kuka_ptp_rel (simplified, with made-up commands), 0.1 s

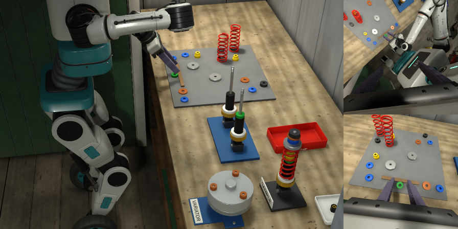R joints 101 14 -117 135 -129 86 -51, 380 -59 57, 57 -1 -82, -2 -100 0, 44. L joints 144 35 -96 88 -20 104 -145, 276 92 466, -28 -31 -91, -51 -76 42, 128. Torso joints 345. Base. Camera 76 -1685 1124, 14 77 -62, 98 -18 -1

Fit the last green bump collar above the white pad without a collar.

R: PTP_REL {A1 -0.27, A2 -0.14, A3 -0.26, A4 -0.16, A5 -0.36, A6 -0.03, A7 0.13}
